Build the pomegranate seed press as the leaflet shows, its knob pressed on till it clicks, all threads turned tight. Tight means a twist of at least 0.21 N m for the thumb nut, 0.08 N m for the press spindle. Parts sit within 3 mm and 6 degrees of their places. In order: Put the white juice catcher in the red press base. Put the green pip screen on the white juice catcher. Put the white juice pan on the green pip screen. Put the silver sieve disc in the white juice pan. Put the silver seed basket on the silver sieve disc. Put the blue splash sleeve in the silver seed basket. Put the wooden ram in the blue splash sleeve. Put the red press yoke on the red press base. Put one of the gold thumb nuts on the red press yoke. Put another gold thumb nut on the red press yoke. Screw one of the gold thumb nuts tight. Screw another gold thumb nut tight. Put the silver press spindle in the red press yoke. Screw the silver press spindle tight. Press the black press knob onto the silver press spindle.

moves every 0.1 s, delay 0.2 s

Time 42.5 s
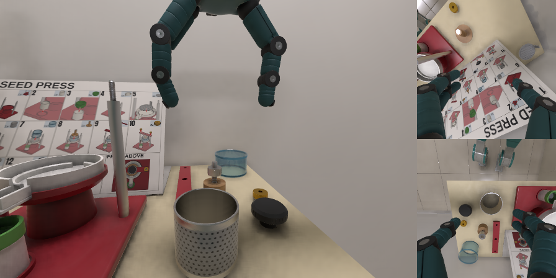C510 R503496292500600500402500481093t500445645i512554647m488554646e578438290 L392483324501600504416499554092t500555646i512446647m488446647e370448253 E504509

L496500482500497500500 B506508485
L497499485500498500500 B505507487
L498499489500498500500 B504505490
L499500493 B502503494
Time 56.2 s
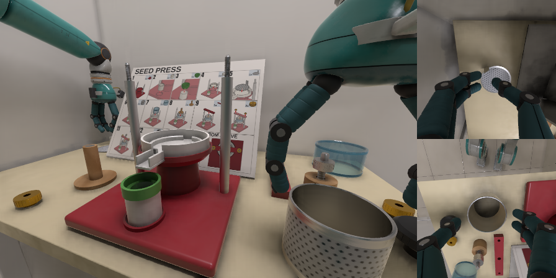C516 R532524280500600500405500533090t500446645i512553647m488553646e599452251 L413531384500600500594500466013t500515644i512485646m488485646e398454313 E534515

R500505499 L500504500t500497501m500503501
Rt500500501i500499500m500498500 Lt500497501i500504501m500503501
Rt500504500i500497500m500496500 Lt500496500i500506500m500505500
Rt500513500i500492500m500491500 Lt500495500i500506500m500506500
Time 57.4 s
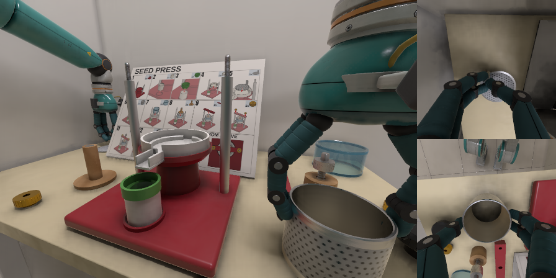C516 R532528280500600501406499533075t500454646i512545647m488545647e599453251 L413536384500600500594500466000t500505644i512495646m488497645e398455314 E534515

L500487499i500513494
L501474499
L502460499500501500500t500487493m500508496
L502451499
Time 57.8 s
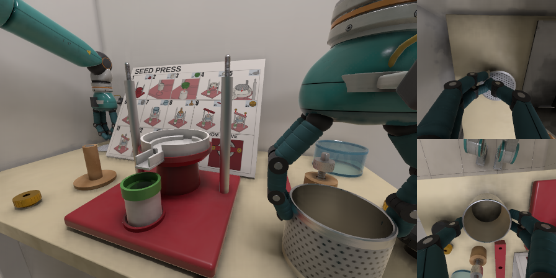C516 R532528280500600501406499533075t500454646i512545647m488545647e599453251 L413532384500600500594500466000t500505644i512495646m488498644e398453313 E534515

L503447499
L502447498
L503447498499501500500
L506449496
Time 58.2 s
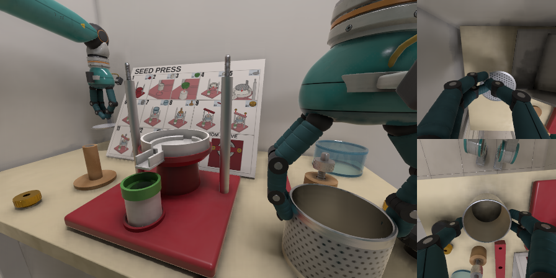C516 R532528280500600501406499533075t500454646i512545647m488545647e599453251 L414513384500600501594500465000t500505644i512495646m488498644e397450310 E534515

L515457488500503500500
L525465479500506500500
L533476472499508500500
L538484469499509500500
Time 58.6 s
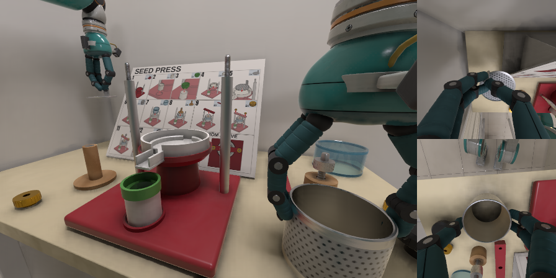C516 R532528280500600500406499533074t500454646i512545647m488545647e599453251 L417491381500600500593500463000t500505644i512495646m488498644e397447310 E534515

L540488468499510500500
L540489467499510499500
L541489466499510499500
L541489467500510499500
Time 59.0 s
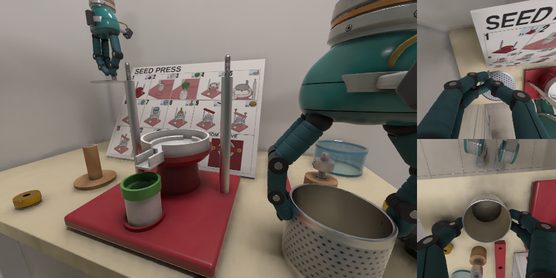C516 R532528280500600501406499533074t500454646i512545647m488545647e599453251 L433483368499600500587501450000t500505644i512495646m488498644e395445306 E534515

L541489467499510499500
L540489467499509500500
L540489467499509500500e516501515
L541490467499510499500e518498516
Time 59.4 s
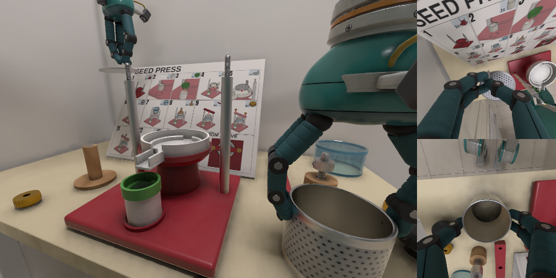C516 R532528280500600501406499533074t500454646i512545647m488545647e599453251 L453477351500600500577500436000t500505644i512495646m488498644e398445310 E534515

L543492466499510499500e522497518
L541498467499510500500
L537511469499509500500
L533525473499508499500
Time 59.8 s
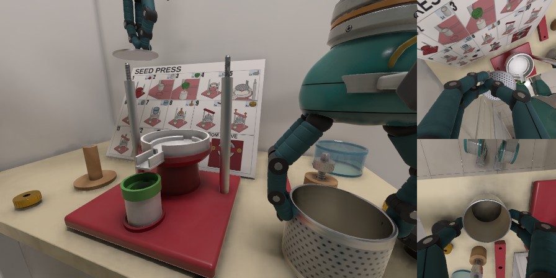C516 R532528280500600501406499533074t500454646i512545647m488545647e599454251 L471473336500600500567500426000t500505644i512495646m488498644e407445317 E534515

L525537479499506499500
L518545484499505499500
L515549487500504499500
L513547489500503500500e507508506
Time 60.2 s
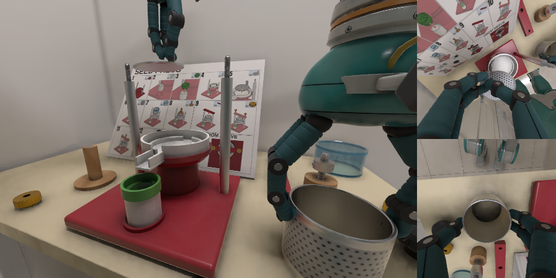C516 R532528280500600501406499533074t500454646i512545647m488545647e599454251 L484483326500600500559500419000t500505644i512495646m488498644e412447322 E534515

L509538493500502500500e504508505
L505526496500501499500e501508503
L501515498e498503500
L500507499e499502500
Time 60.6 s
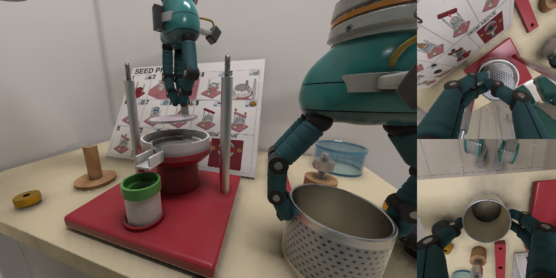C516 R532528280500600501406499533074t500454646i512545647m488545647e599453251 L489503321500600500555500416000t500505644i512495646m488498644e415451325 E534515

Le499501500
hold
hold
hold
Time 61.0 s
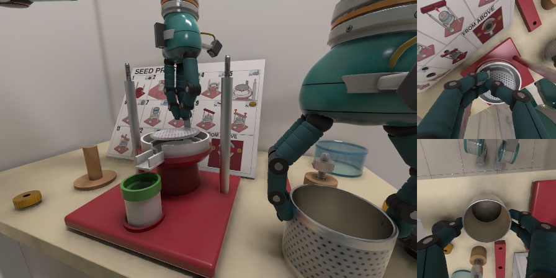C516 R532528280500600501406499533074t500454646i512545647m488545647e599453251 L490508321500600500555500416000t500505644i512495646m488498644e415453325 E534515

hold
L500501501500499502500
L501503501499498505500
L502505501499498505500
L502506500
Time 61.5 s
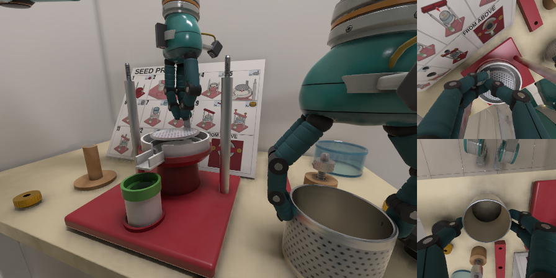C516 R532528280500600501406499533074t500454646i512545647m488545647e599453251 L490508321498600500556501417000t500505644i512495646m488498644e415453325 E534515

L500506500
L500506499
L500505500
L500505500
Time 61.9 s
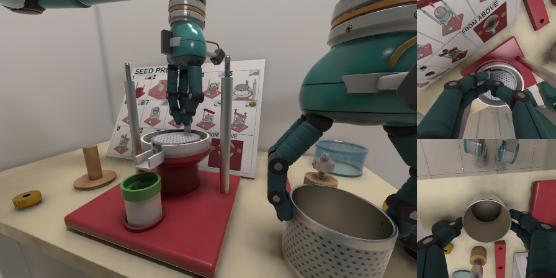C516 R532528280500600501406499533074t500454646i512545647m488545647e599453251 L490511321495600499557502418000t500505644i512495646m488498644e418454327 E534515

L500505500
L500506500
L500506500t500488494i500514494
R500500500 L500500500
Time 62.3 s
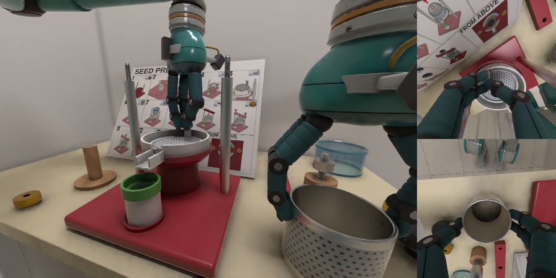C516 R532528280500600501406499533074t500454646i512545647m488545647e599453251 L490513321495600499557502418000t500505644i512495646m488498644e418455327 E534515

hold
L500500500
hold
hold
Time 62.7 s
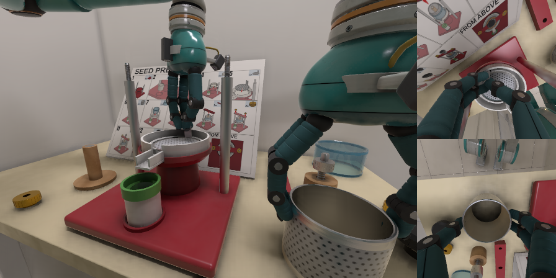C516 R532528280500600501406499533074t500454646i512545647m488545647e599453251 L490513321495600499557502418000t500505644i512495646m488498644e418455327 E534515

hold
R497487500500499500500 L500501500t500490495i500510495m500506497
R492472499500498500500t500517498i500486499m500486499 L500502500t500497498i500504498m500502499
R482462497500495500500t500516498i500487499 Lt500501500i500499500m500499500
R473459496500492500500m500487499 L500499500t500502500i500498500m500498500
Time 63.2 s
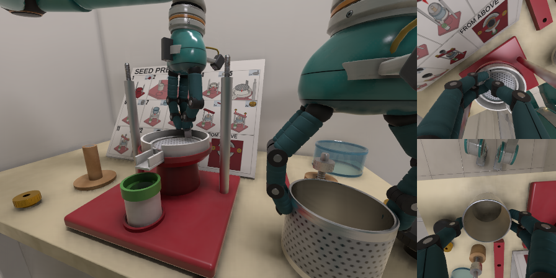C516 R531524280500600501405499532074t500454646i512545647m488545647e599452251 L490513321495600499557502418000t500505644i512495646m488498644e418455327 E534515

R466460497500490500500t500515498i500488499 L499491500t500503500i500496501m500497500
R462462499500489500500e468477512 L499483501t500504500i500496500m500496500
R458468504500486500500e461480514 L495480507t500509500i500490500m500490501
R456474510500482500500t500515499m500488499e457488516 L488482514t500505501i500495500m500493502
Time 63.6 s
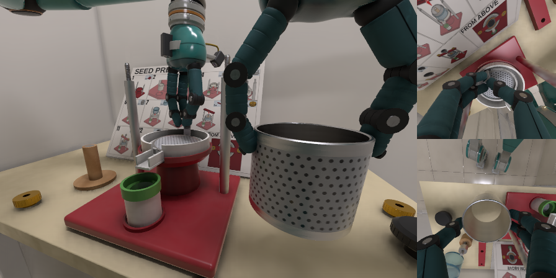C516 R518507278500600501402499519075t500453645i512545647m488545647e591443254 L490510321495600499557502418000t500509645i512492646m488496644e418455327 E534515

R458478520499480500500i500489499e457495516 L477488524500499499500t500511501i500489501m500486502
R461479529500480500500e457498514 L468492531t500510500i500490500m500488501
R466481536500480500500e458500511 L461493529500500499500t500508500m500490500
R473485541500480500500e459503509 L457493522t500504500m500495500
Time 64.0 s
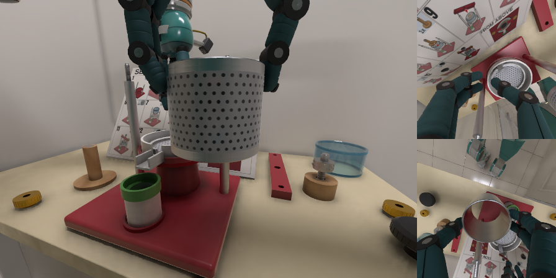C516 R498494286500600500401500488075t500453645i512545647m488545647e568437262 L481503331496600499558502418022t500521645i512481647m488482646e409451321 E534515

R480493546501482500500e461507508 L454492511500500499500
R486502547501484501500e464513508 L453493500500500498500
R492510536501489500500e473514506 L456500487
R497515523501494500500e485512504 L462510476
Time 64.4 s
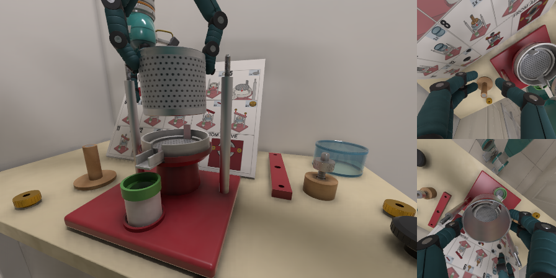C516 R488490303500600499407500464075t500453645i512545647m488545647e554439265 L463500337498600499557500418030t500524645i512477646m488477646e398447310 E534515

R500511511e495506502 L469520472500500499500
R501506504 L475527473
R500502501 L482523479
L488516486
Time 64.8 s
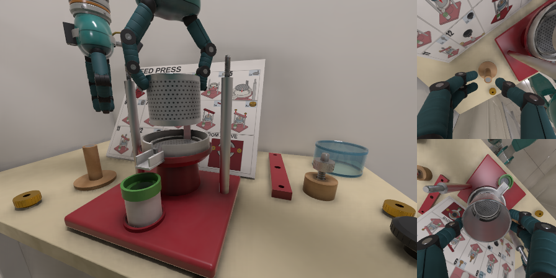C516 R487496312500600500410500456075t500453645i512545647m488545647e546444267 L446508326500600500557500418030t500524645i512477646m488477646e384440286 E534515

L494509493
L498504497
L499501499
hold
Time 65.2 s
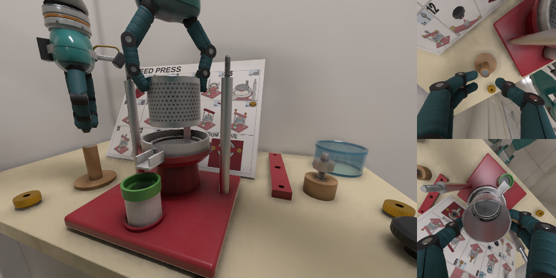C516 R487496312500600500410500456075t500453645i512545647m488545647e546444267 L443513322499600500557500418030t500524645i512477646m488477646e382438281 E534515

L500500500500500499500
hold
hold
R500502500501500501500
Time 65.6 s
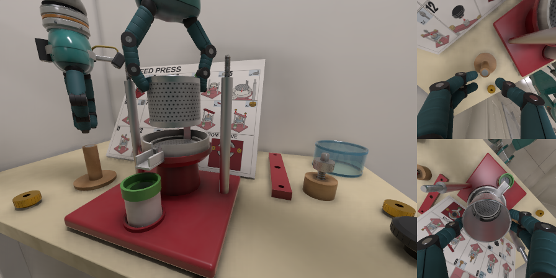C516 R487496312500600500410500457075t500453645i512545647m488545647e546444267 L443513322500600500557499418030t500524645i512477646m488477646e382438280 E534515

R500504500
R500507499501500501500
R500511499
R500513500
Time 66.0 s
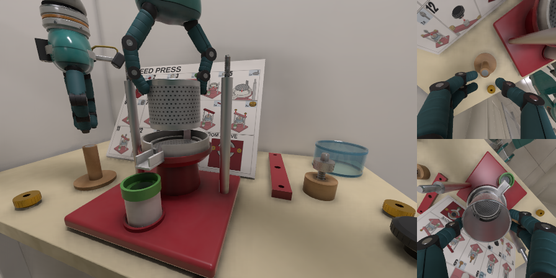C516 R487498312499600501410499456075t500453645i512545647m488545647e548445267 L443513322500600500557499418030t500524645i512477646m488477646e382438280 E534515

R500512500
R500510500
R500507500
R499506500
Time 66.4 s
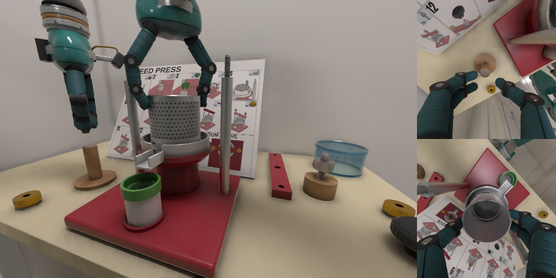C516 R487502312498600501410499457075t500453645i512545647m488545647e549447268 L443513322500600500557499418030t500524645i512477646m488477646e382438280 E534515

R499505500
R500503500
hold
hold
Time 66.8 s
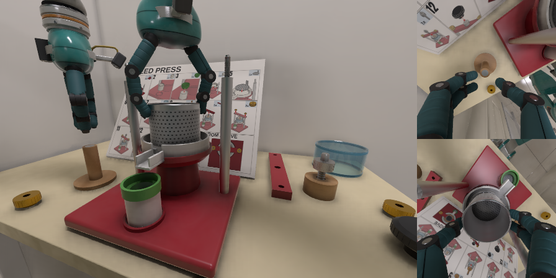C516 R487505312498600501410499457075t500453645i512545647m488545647e549449268 L443513322500600500557499418030t500524645i512477646m488477646e382438280 E534515

R500501500t500507500i500494500m500494500
R500502500t500499500i500499500m500499500
R500501500t500499500i500501500m500501500
R501498500t500498500i500503500m500503500
R501487500t500497500i500504500m500504500
R504475501t500500499i500501500m500501500
R517470505t500493500i500508500m500508500e509482495
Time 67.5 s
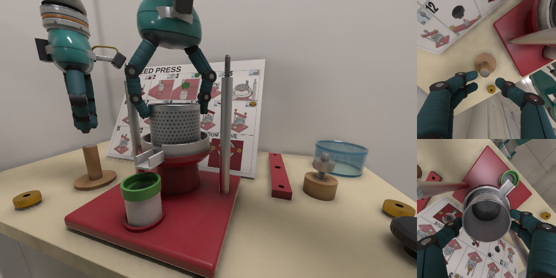C516 R487504312498600501410499457080t500451645i512548647m488547647e549449268 L443513322500600500557499418030t500524645i512477646m488477646e382438280 E534515

R532471509t500487500i500513500m500513500
R542477512m500512500
R546485513499500499500t500493500
R548490514
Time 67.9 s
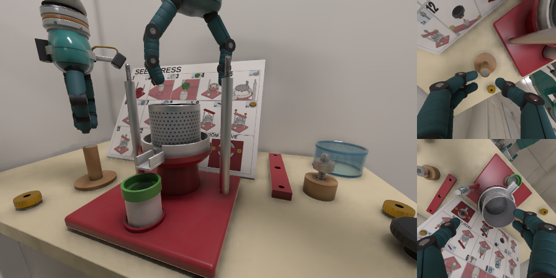C516 R499491315498600502410499457103t500439645i512559647m488559647e556442266 L443513322500600500557499418030t500524645i512477646m488477646e382438280 E534515

R548494514
R548502513e526502495
R548511513e526506495
R546518513e524512497
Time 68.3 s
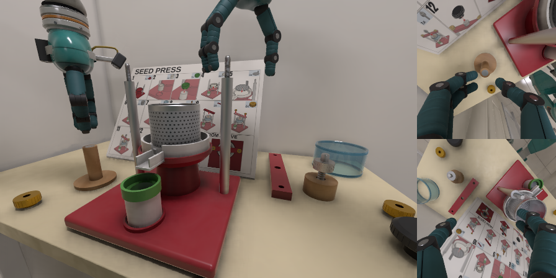C516 R520489321499600501410500457108t500437645i512561647m488561647e568443264 L443513322500600500557499418030t500524645i512477646m488477646e382438280 E534515

R545522513e521513498
R544523513
R544523512500500499500
R544523512
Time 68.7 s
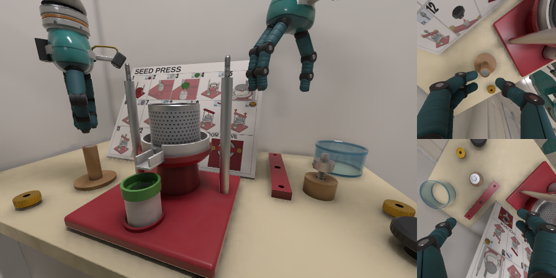C516 R538496327499600501410500457108t500437645i512561647m488561647e576447263 L443513322500600500557499418030t500524645i512477646m488477646e382438280 E534515

R544522512
R544523512
R544523513
R542522513
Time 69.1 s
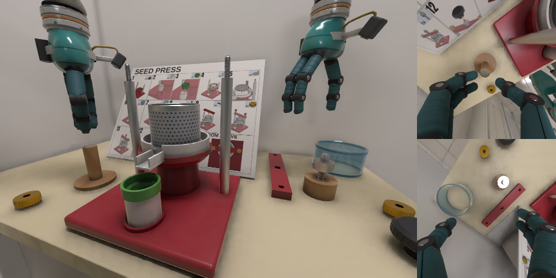C516 R558507332500600500410500457108t500437645i512561647m488561647e583454262 L443513322500600500557499418030t500524645i512477646m488477646e382438280 E534515

R539520511
R528514508500500499500
R517509505
R509504503
